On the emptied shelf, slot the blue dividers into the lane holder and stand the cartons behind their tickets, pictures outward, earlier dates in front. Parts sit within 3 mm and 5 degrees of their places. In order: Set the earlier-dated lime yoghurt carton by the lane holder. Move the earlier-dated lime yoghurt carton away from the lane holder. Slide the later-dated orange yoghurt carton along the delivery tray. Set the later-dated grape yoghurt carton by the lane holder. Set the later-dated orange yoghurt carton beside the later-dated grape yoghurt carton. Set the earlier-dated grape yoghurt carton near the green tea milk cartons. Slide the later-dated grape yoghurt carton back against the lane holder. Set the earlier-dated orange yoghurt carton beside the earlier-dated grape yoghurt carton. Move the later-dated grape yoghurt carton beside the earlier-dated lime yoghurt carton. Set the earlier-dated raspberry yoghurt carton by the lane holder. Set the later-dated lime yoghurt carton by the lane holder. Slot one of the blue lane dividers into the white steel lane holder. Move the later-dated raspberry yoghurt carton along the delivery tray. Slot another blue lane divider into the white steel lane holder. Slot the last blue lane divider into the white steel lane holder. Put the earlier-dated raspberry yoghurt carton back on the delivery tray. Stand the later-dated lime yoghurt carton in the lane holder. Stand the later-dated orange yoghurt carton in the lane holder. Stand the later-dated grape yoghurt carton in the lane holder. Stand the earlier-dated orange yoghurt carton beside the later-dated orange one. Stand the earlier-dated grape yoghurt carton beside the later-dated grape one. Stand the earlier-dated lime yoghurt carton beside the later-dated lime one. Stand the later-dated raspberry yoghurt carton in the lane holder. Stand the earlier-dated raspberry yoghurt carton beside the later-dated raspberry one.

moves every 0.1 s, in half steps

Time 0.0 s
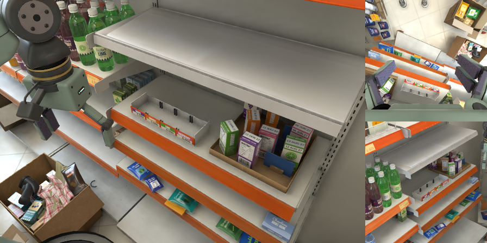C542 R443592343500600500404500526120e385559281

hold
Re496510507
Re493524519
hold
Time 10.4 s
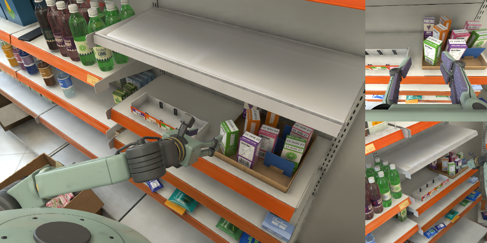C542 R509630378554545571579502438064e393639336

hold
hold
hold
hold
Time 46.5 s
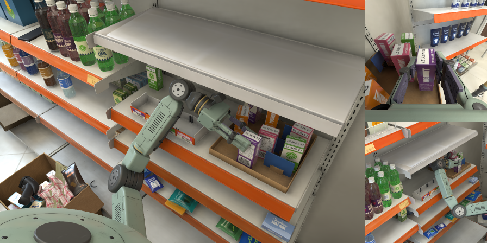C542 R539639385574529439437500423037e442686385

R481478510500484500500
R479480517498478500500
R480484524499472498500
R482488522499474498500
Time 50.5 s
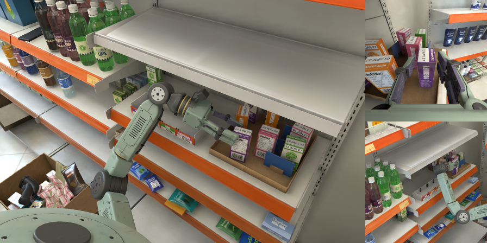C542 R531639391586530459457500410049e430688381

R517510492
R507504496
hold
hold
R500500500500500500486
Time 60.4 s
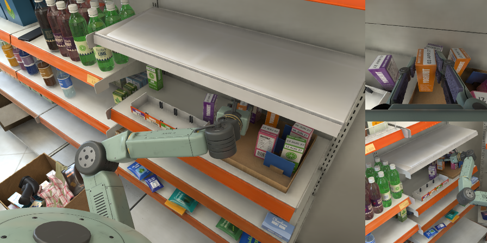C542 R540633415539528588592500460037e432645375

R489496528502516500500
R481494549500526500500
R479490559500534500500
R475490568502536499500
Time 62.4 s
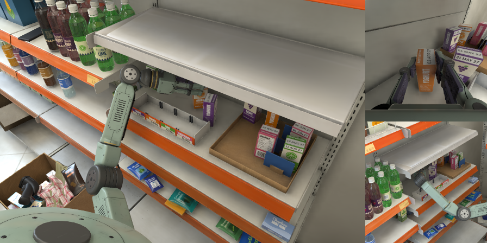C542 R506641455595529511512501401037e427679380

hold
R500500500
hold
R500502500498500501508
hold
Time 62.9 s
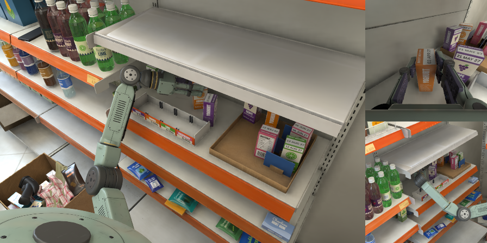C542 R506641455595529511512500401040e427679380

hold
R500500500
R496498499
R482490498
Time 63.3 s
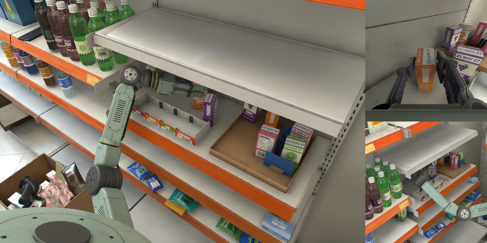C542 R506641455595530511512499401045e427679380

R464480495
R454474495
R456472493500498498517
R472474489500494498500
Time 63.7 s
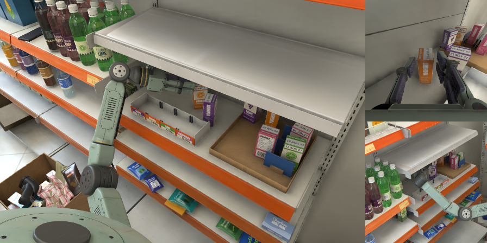C542 R497636454595529512513500401048e424676379

R488474483501490496500
R513472472501484494500
R537470460501476494500e469530484
R565476448501470494500
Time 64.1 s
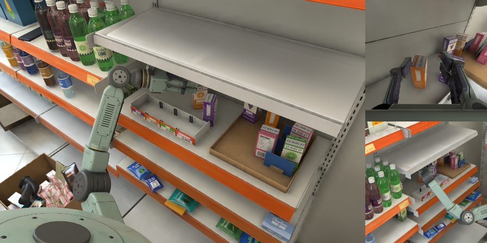C542 R501630448593526525526500404062e418679376

R583482442501468494500
R591494441501468496500
R593500443500468498500
R594508445500470502500
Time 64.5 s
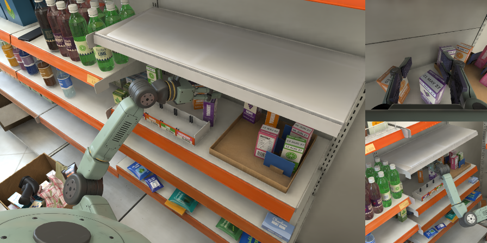C542 R520629436585524547548500412062e413678372

R595514450499470504500
R592518455497472505500e525434508
R590520461495474505500
R574518477495480503500
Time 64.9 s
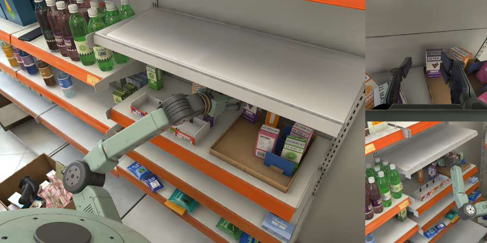C542 R539633427574528561564500423062e417665374

R555516487498486501500
R526510496
R509504498500498500500
hold
hold
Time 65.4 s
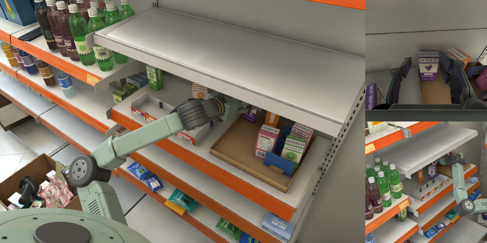C542 R544634426571528565567500426062e422661376

R508502500500498502500
R518506502
R528514511498498501500
R530522522
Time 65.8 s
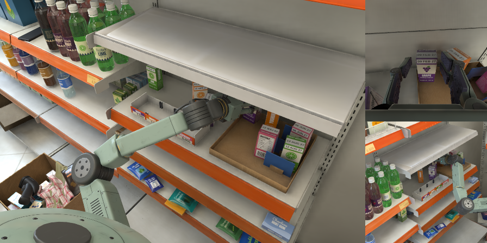C542 R547636427570529565568500427062e425660377

R530522526
R525518525
R518512517
R510508511
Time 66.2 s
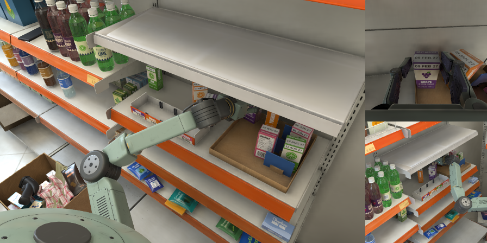C542 R552640432570530565568500427062e429661379

R505504505
hold
hold
R498500500500500500487
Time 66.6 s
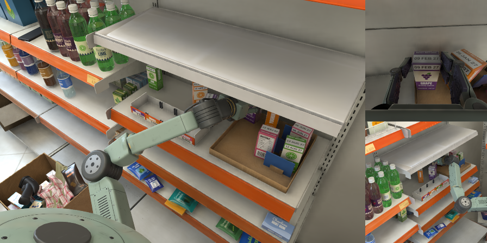C542 R553640433570530565568500427062e430661380

hold
R500500500
hold
R500496500
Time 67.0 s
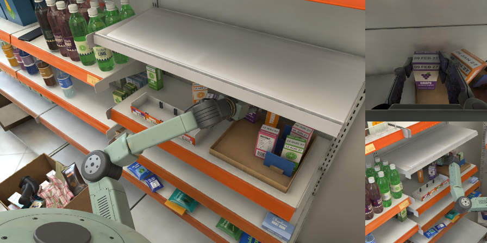C542 R553640433570530565568500427051e430661380

R500482500
R500466500
R497462495
R496470493
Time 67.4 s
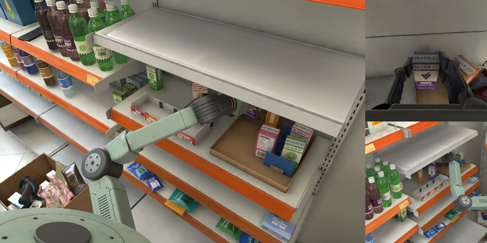C542 R553635432570530565568500427051e431658379

R495482495
R499490498502500499500
hold
hold
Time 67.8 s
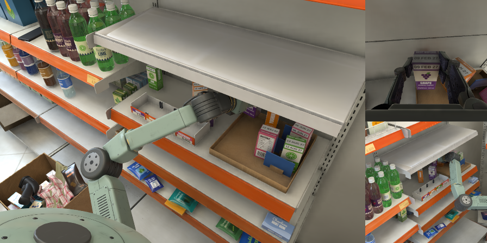C542 R552633432570529565568500427051e431657379

R485496484
R468494465
R444490445500498498500
R431492431
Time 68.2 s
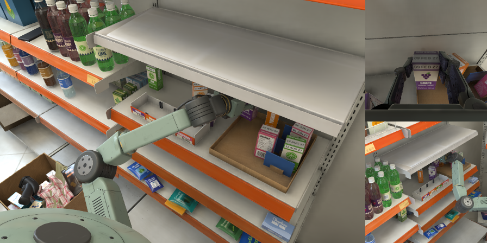C542 R546632426570529566569500427051e425658376

R423496423500500498500
R421500422
R421500422500500500500
R420496424
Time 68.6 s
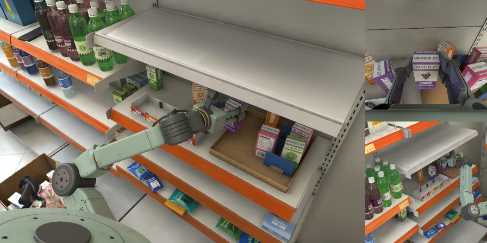C542 R530632409570528566569500427051e410661368

R417492428
R414490433498500501500
R409490442497498503500
R403490453
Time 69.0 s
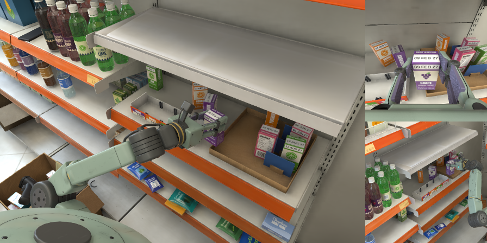C542 R513630396569529566569500428051e397665357

R405492476498498501500
R407492499498496501500
R405492524500496502500
R403494541500496500500
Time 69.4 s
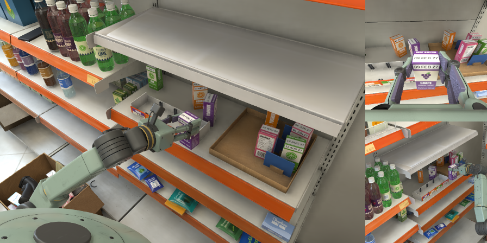C542 R494628394567530568571500429051e388673347

R399496555500494498500
R405496558500494500500
R408496561500494500500
R409498566500494500500
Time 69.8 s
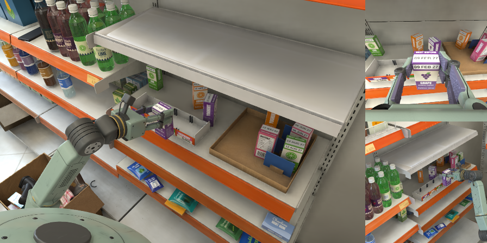C542 R474628406565530570573500432051e385683343

R408498570500494500500
R411498568500494500500
R413498567500494500500
R414498571500492500500
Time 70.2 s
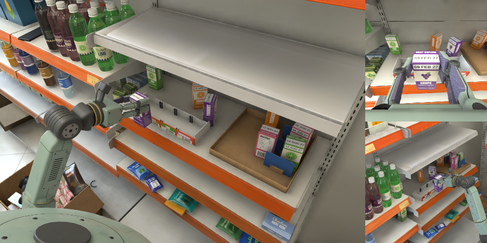C542 R455627420562530572576500435051e385686342

R417498574
R421500577500494500500
R426502582500494500500
R438504583500494502500
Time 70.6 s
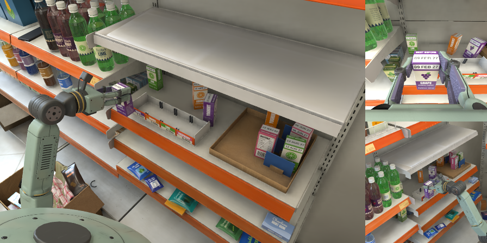C542 R439628436560531574578499437051e386685344

R458506578500494502500
R484510570e521498530
R511518571502496499500
R535524573
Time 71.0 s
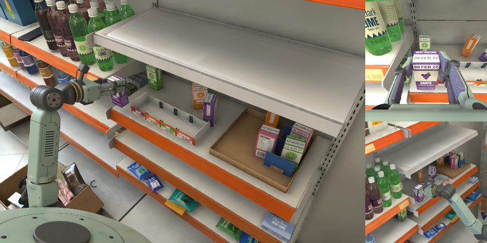C542 R434630451558531575579500439051e390683351

R551530575502500499500
R558534572502502499500
R545532557502502499500
R531528541502502499500
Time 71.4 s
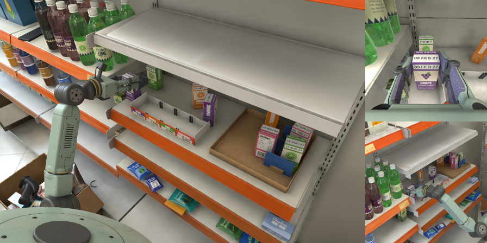C542 R444638465559530575579500438051e397685358

R515520522
R508518508
hold
hold
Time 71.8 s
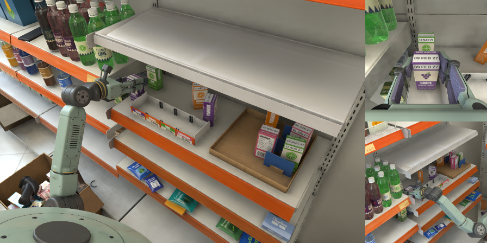C542 R445641468559529575578500438051e398687359

hold
R500500500500500500509
hold
hold
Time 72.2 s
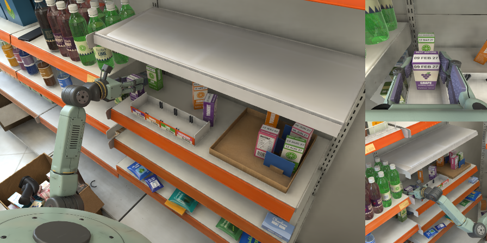C542 R445641468559529575578500438057e398687359

hold
R499498498
R489490487
R480482472
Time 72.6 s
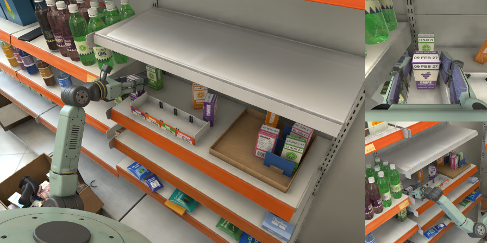C542 R445640467559529575578500438060e398687359

R476478463
R481478460500502500503
R495478453500506500500
R514478446500514500500
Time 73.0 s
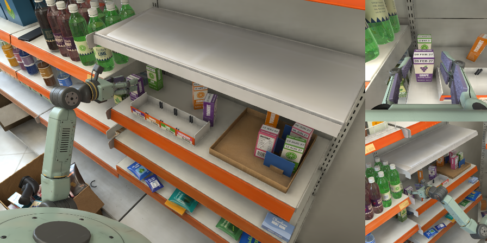C542 R441636459560529574578500437063e394686355

R537480443500524500500
R556486448500534500500
R568490459500538500500
R571496471500538500500
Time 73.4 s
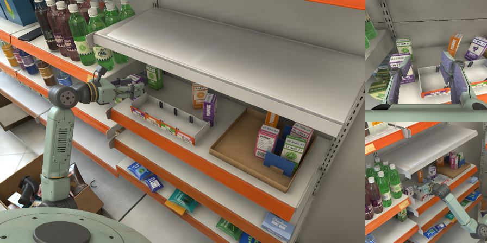C542 R451633449574529560563500422063e395686357

R572498475500540500500e537498540
R573500479500540500500
R575500482500540500500
R575498482500538498500
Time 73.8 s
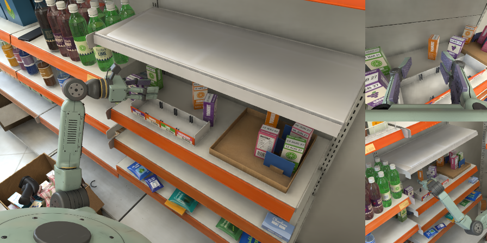C542 R466632444588529538539500408063e403685365

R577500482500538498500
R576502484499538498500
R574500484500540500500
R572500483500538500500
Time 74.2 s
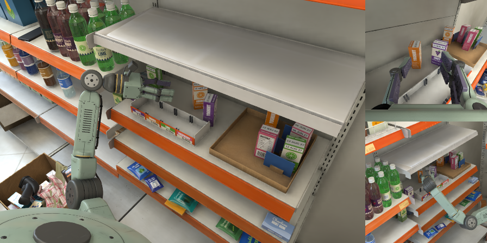C542 R482632440595528512512500401063e413682373

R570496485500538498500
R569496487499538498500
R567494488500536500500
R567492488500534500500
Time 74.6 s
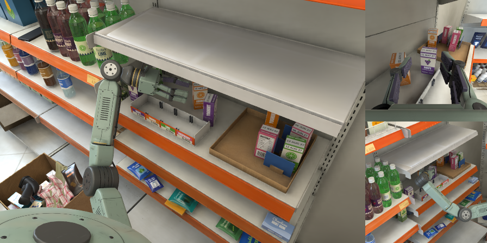C542 R496632437595527486485500401063e427676380

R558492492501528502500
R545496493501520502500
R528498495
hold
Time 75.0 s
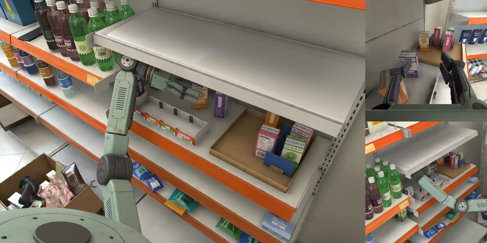C542 R506630436592528472470500405063e437670384

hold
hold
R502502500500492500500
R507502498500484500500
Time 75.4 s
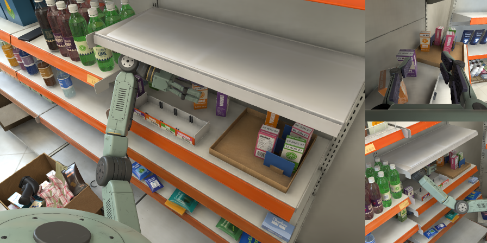C542 R506631436593528475474500403063e436671383

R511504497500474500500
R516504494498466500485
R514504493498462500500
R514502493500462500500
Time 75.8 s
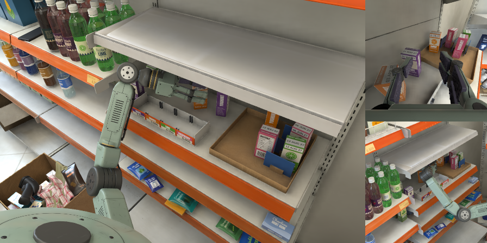C542 R509632435596528497497499400054e427679380

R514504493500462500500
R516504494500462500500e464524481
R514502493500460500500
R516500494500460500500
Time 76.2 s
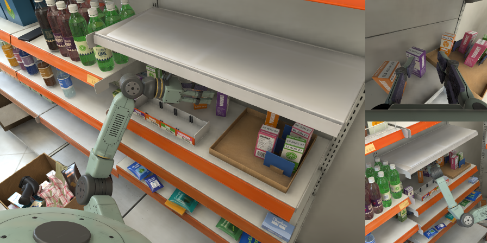C542 R512632433593529524525500403048e418684376

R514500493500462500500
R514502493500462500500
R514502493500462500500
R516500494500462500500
